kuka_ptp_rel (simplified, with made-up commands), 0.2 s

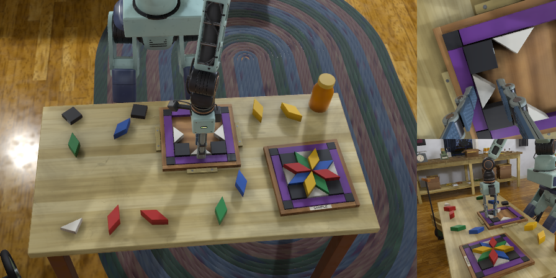R joints -38 44 -28 115 40 30 71, 460 107 41, 2 0 -100, -100 0 -2, 38. Torso joints 303. Base. Camera 1348 -12 1334, -57 9 -81, 10 99 4

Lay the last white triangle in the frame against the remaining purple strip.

PTP_REL {A1 0.06, A2 -1.34, A3 -1.07, A4 -0.19, A5 -1.53, A6 1.55, A7 -0.47}
